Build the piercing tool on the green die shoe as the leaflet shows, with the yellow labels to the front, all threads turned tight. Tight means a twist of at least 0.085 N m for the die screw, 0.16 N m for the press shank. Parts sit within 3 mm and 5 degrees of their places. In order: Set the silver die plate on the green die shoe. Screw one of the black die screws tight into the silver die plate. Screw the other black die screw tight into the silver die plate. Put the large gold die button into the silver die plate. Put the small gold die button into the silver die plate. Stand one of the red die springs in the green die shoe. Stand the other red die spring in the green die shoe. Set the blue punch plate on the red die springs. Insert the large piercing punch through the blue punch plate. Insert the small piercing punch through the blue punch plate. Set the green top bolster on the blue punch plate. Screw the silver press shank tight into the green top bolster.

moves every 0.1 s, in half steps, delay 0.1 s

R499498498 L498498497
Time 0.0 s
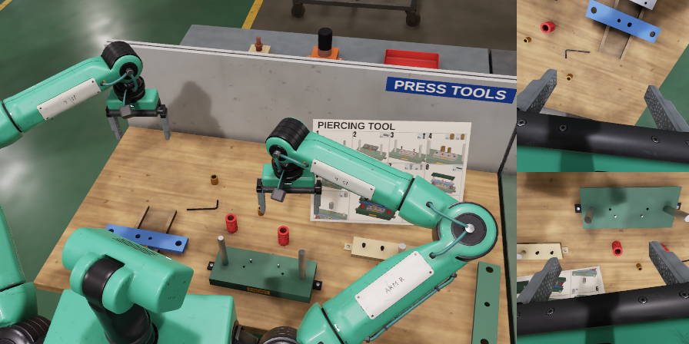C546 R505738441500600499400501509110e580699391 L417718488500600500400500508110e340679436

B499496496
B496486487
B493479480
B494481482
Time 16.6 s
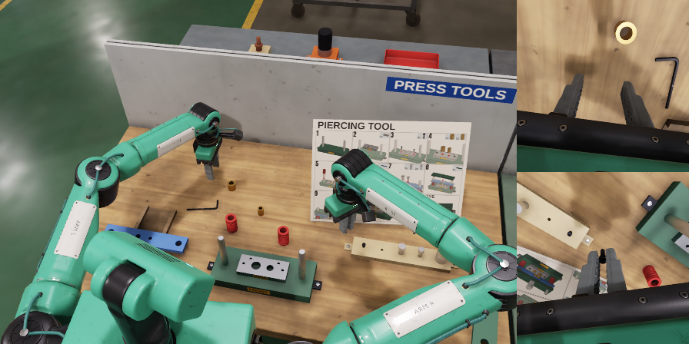C546 R535769450501600500416500446009e596715380 L447797533500600499476499403047e390728460

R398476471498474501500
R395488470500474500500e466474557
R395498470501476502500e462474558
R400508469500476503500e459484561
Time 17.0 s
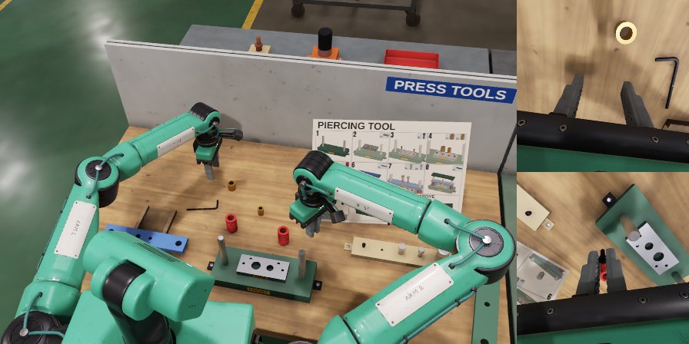C546 R511766443501600500429500429009e589709392 L447797533500600499476499403047e390728460

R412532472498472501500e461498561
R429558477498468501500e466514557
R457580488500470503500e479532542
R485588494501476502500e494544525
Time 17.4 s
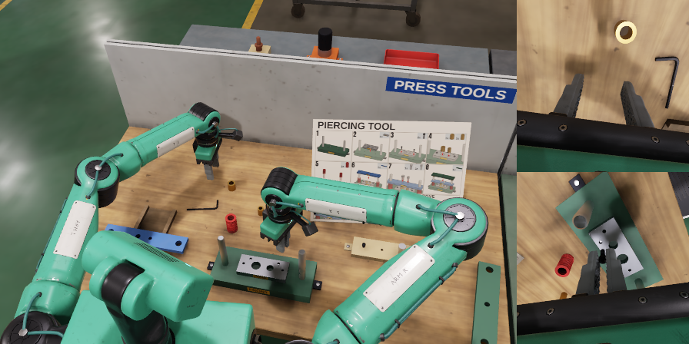C546 R498778440500600499444499417009e582712403 L447798533500600499476499403047e390728460

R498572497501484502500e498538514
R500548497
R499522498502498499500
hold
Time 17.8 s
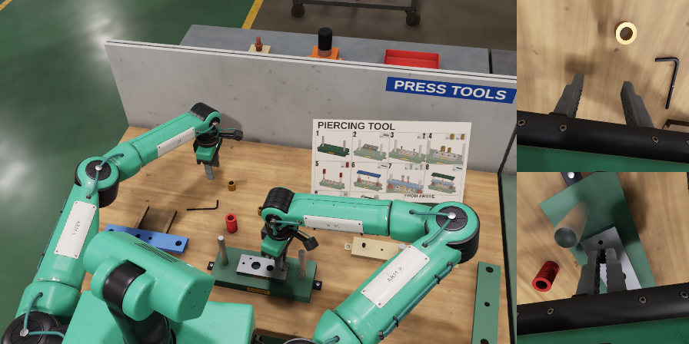C546 R498789440500600499451500413009e582717405 L447797533500600500476500403047e390728460

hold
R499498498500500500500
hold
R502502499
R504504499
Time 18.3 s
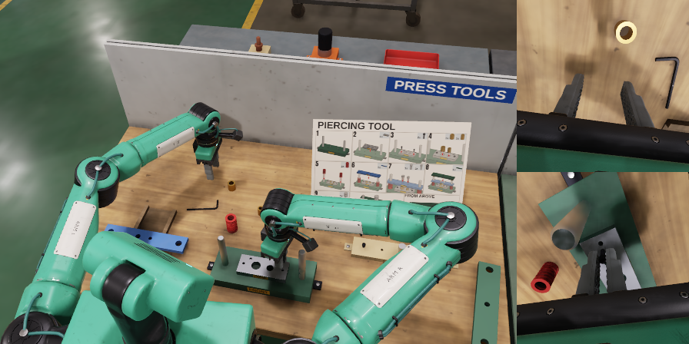C546 R498789440500600499451500413009e582717405 L447797533500600499476500403047e390728460

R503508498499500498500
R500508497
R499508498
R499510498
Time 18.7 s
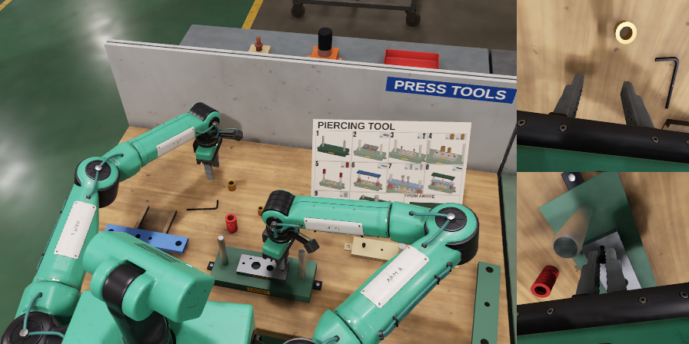C546 R499791440501600499451499413009e582718405 L447797533500600499476499403047e390728460

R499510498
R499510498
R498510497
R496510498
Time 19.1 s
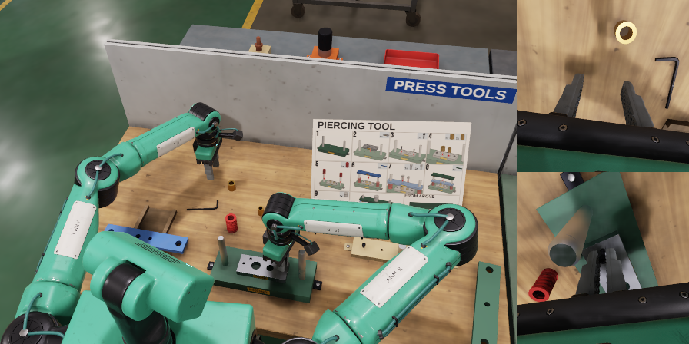C546 R500794440501600499451499413009e582720406 L447797533500600499476499403047e390728460

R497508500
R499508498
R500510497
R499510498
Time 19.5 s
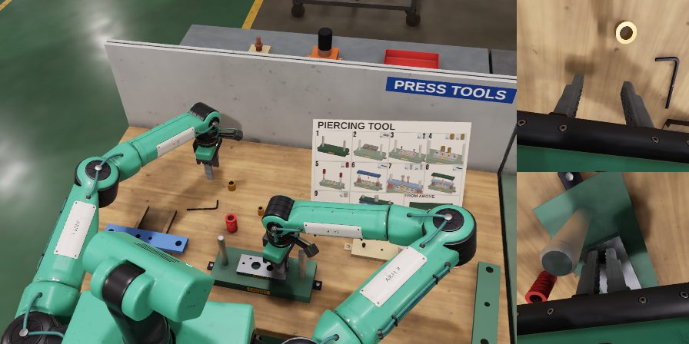C546 R499796440501600499451499413009e582721406 L447797533500600499476499403047e390728460

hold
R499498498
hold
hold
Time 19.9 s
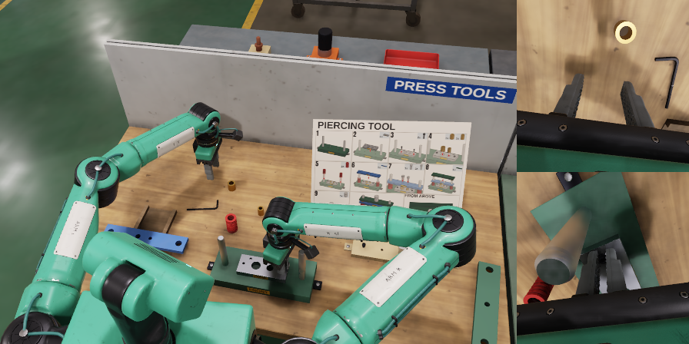C546 R499797440501600499451499413009e582721406 L447797533500600499476500403047e390728460

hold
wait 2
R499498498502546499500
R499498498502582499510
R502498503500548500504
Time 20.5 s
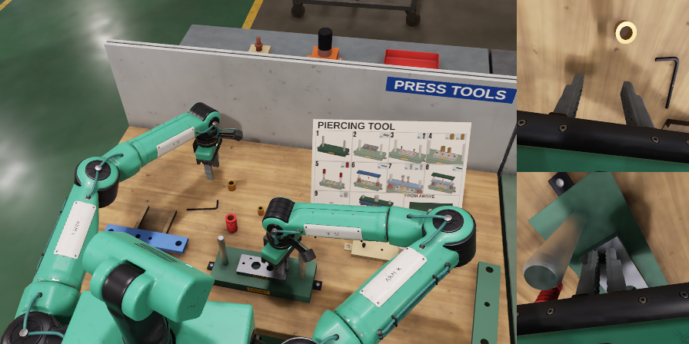C546 R500797440501600499427500432019e582722406 L447797533500600499476500403047e390728460

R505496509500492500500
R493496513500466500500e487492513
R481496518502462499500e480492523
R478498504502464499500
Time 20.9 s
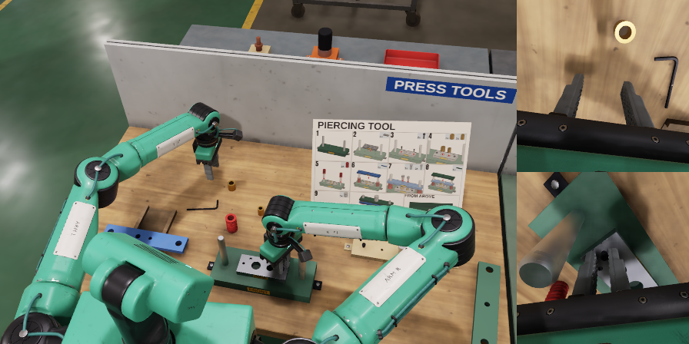C546 R497797442501600499440500420014e580721408 L447797533500600500476500403047e390728460

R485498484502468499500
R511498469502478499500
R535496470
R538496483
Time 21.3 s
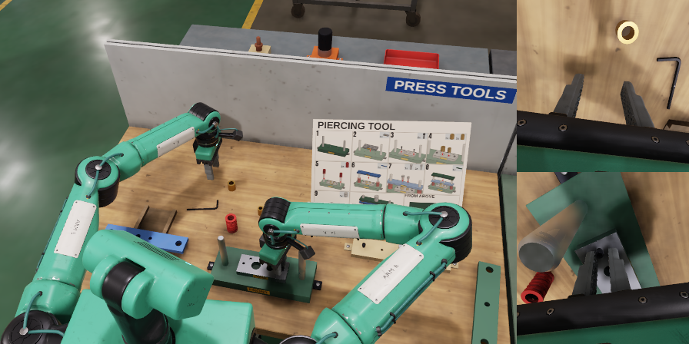C546 R500797439502600500451501413015e583722405 L447798533500600499476499403047e390728460

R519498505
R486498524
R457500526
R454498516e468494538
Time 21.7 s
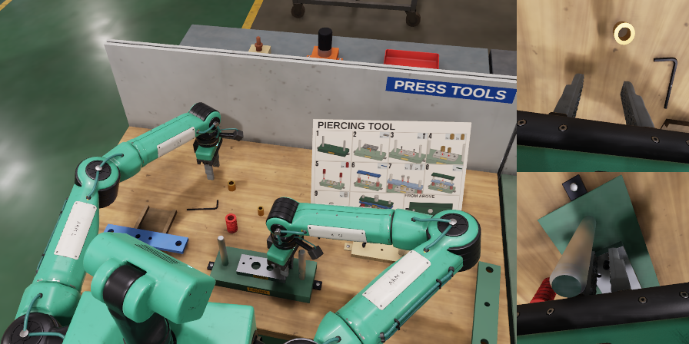C546 R499797441502600499451500413015e581722407 L448797532500600500476500403047e390728460

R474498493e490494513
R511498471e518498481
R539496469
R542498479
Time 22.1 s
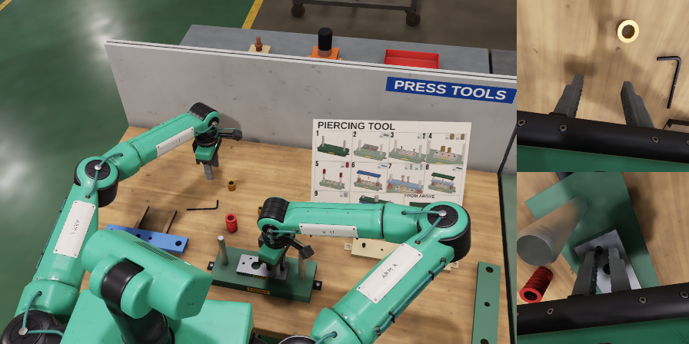C546 R500797439501600500451501413015e583721405 L447798533500600499477499403047e389728460

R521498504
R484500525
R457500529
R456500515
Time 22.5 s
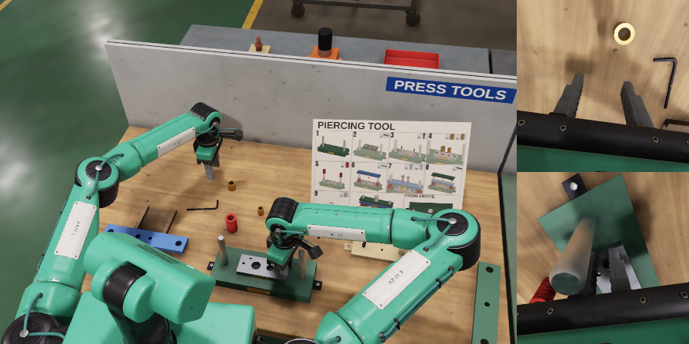C546 R499797441502600499451500413015e581722407 L448797532500600500476500403047e390728460

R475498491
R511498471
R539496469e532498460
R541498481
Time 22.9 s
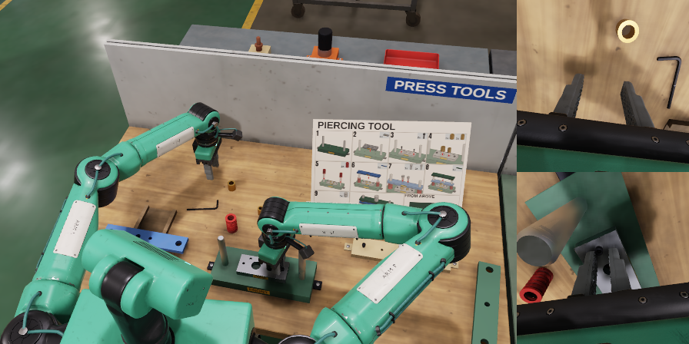C546 R500797439502600500451501413015e583721405 L447798533500600499477499403047e389728460

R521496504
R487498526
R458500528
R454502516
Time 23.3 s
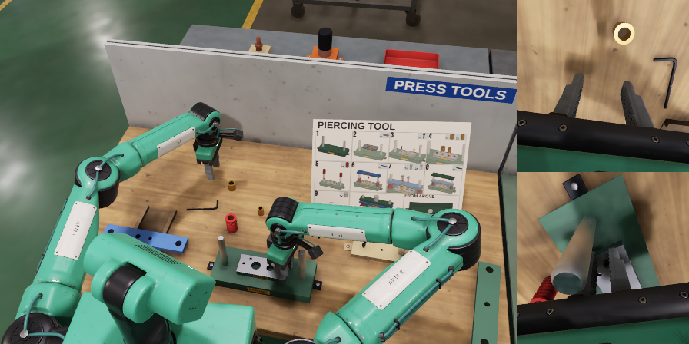C546 R499796441502600499451500413014e581721407 L448797532500600500476500403047e390728460

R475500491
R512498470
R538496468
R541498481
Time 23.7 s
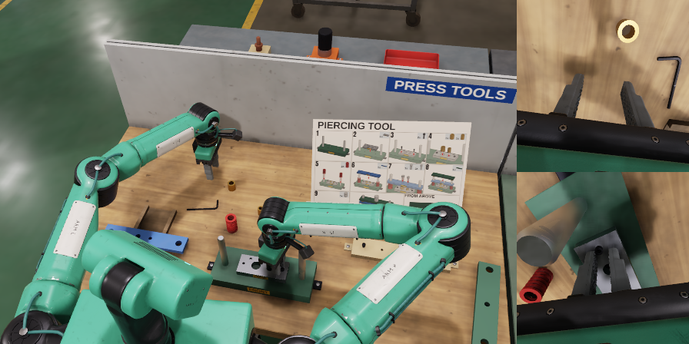C546 R501797438501600500451501413014e583722405 L447798533500600499477499403047e389728460

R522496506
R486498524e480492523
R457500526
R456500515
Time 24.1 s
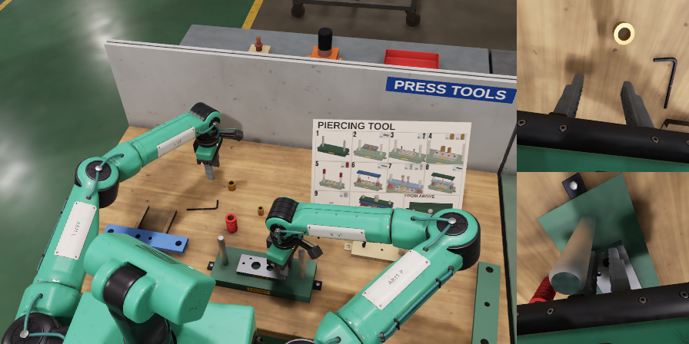C546 R499797441502600499451500413015e581721407 L447797532500600500476500403047e390729460

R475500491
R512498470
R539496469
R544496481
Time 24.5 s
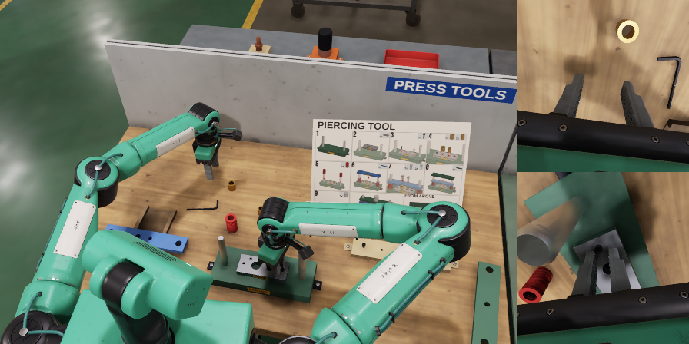C546 R500797439501600500451501413014e583721405 L447798533500600499477499403047e389728460

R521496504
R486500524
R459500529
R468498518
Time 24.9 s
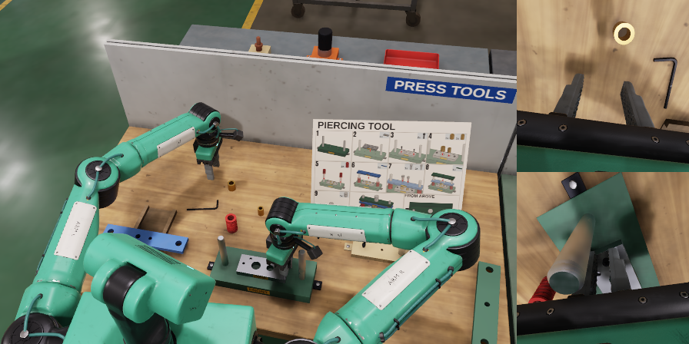C546 R499797441502600498451499413015e581722407 L447797532500600500476500403047e390729460

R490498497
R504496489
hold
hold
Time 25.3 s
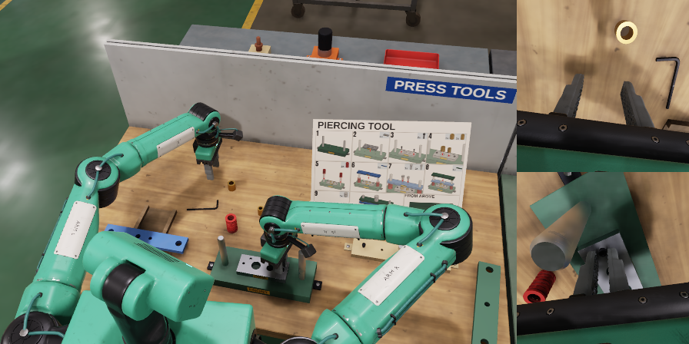C546 R499796440502600500451500413013e581722407 L447797533500600500476500403047e390728460

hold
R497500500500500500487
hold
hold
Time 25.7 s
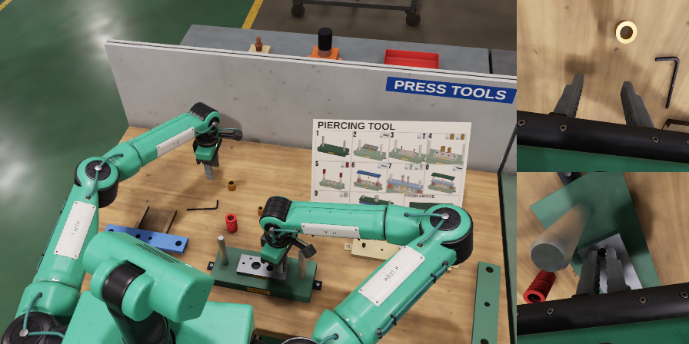C546 R498796441501600499451500413009e581722407 L447797533500600500476500403047e390728460

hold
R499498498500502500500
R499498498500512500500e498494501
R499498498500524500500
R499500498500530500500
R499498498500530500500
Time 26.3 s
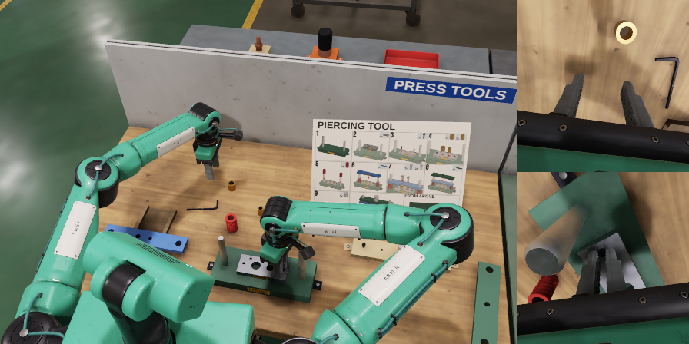C546 R499796441501600499438500421009e581721407 L447797533500600499476500403047e390728460

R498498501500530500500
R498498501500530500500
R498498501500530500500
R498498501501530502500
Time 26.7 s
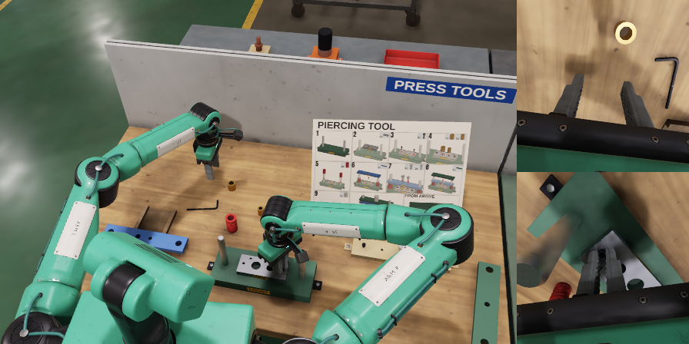C546 R499796441501600499424500435008e581721407 L447797533500600500476500403047e390728460

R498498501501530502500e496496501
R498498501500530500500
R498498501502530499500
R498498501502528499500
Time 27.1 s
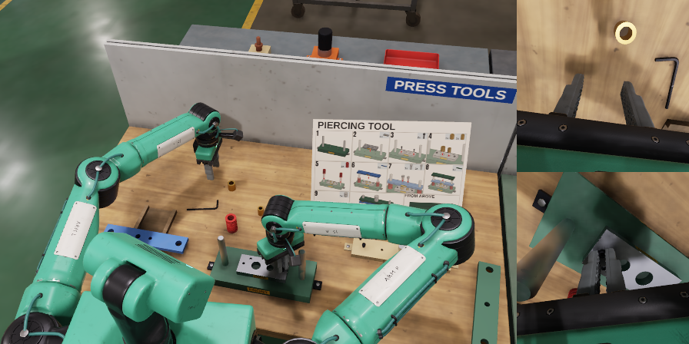C546 R499796441501600498411500454008e581721407 L447797533500600499476500403047e390729460

R498498501500518500500
R499498498500500500500
hold
hold
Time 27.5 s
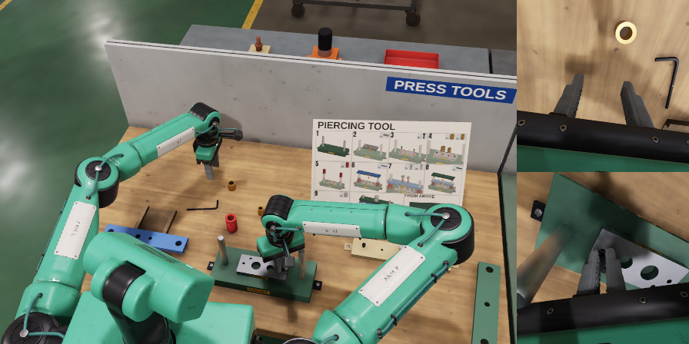C546 R499796441501600498408500461008e581721407 L447797533500600499476499403047e390729460

hold
hold
R499498498500500500510
R499498498500500500505
hold
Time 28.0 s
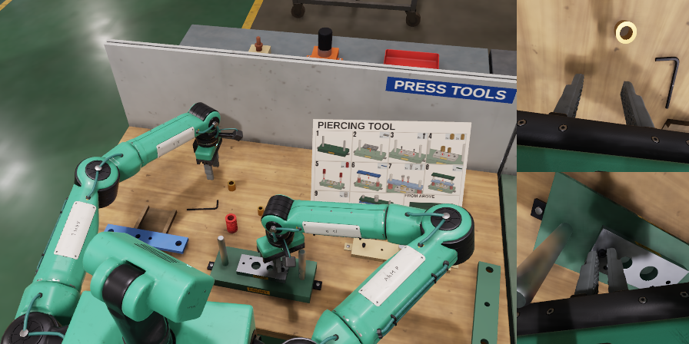C546 R499796441501600498408500461014e581721407 L447797533500600499476500403047e390728460

R498498497502490499500
R496498498502476499500
R496498498500466500500
R498498497500464500500
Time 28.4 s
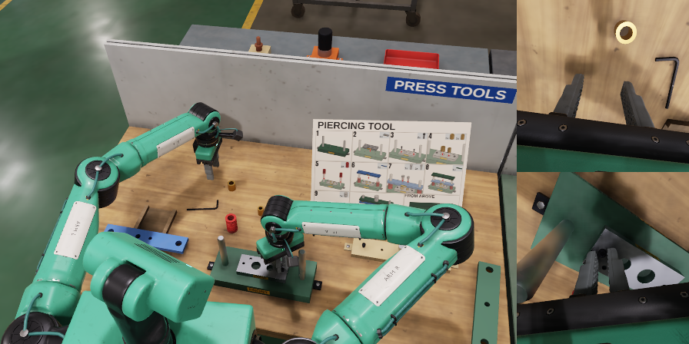C546 R499796441501600499417500445013e581721407 L447797533500600499476500403047e390728460

R498500497500464500500
R496500495500464500500
R498498497500474500500
hold
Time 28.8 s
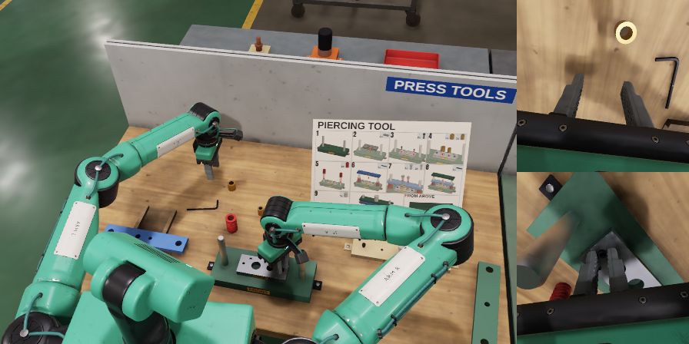C546 R499797441501600499431500428013e581722407 L447797533500600499476499403047e390728460

hold
R496498498502500499487
hold
R499498498500500500500
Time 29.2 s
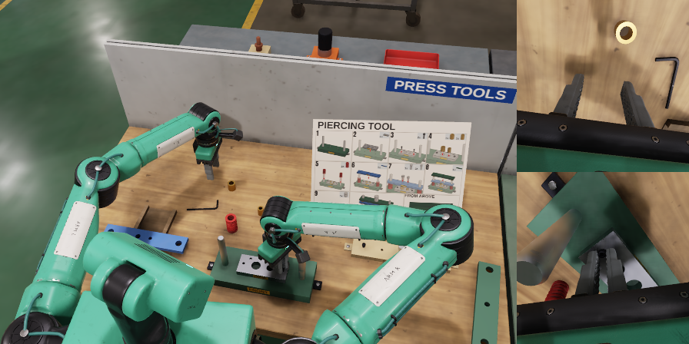C546 R499797441502600500431501428009e581722407 L447797533500600499476499403047e390728460

hold
hold
R498498497500508500500e497494502
R498498497500518500500
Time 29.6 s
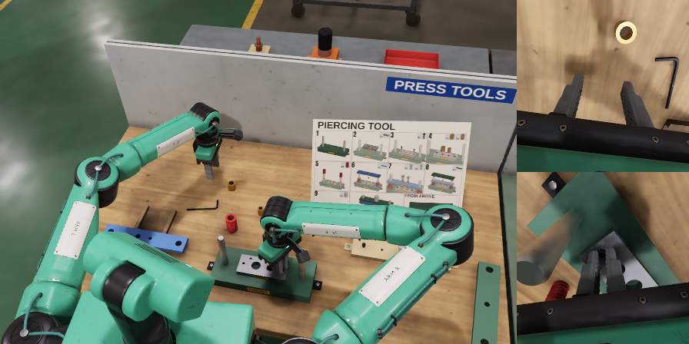C546 R499797441501600499429501429009e581721407 L447797533500600499476499403047e390728460

R499498498500526500500
R499498498500528500500
R499498498500520500500
hold
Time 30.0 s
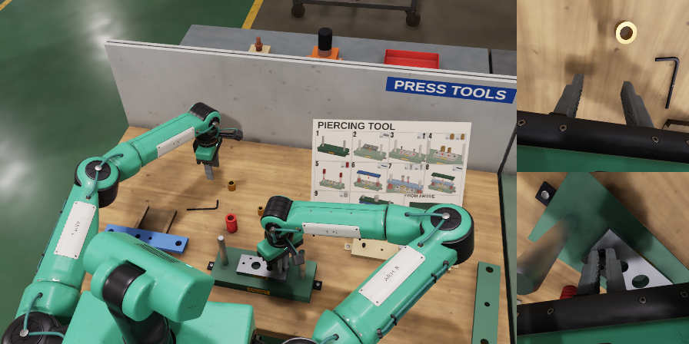C546 R499797441501600499418501443008e581721407 L447797533500600499476500403047e390728460

R498500497500502500500
hold
hold
R498500497499504498500
R499500498499510498500
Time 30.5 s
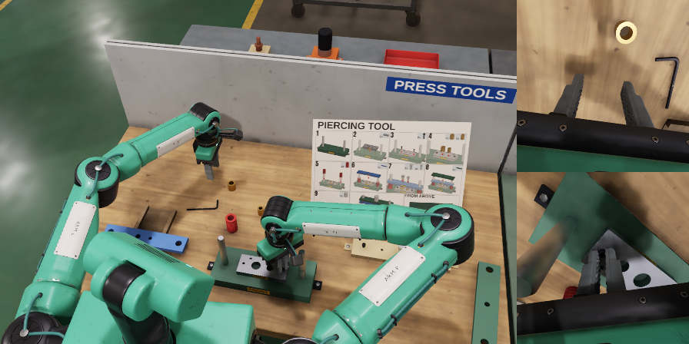C546 R499797441502600499417501445008e581721407 L447797533500600499476499403047e390728460

R499498498500510500500
hold
R498498497500502500500
hold
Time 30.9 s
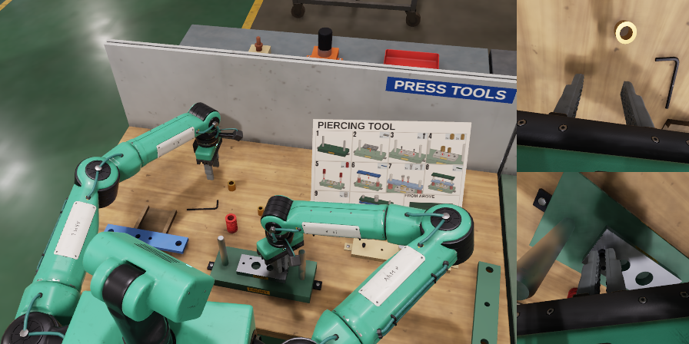C546 R499797441502600499414501449008e581721407 L447797533500600499476499403047e390729460

hold
R499498498500504500500
R499498498500510500500
R499498498500510500500
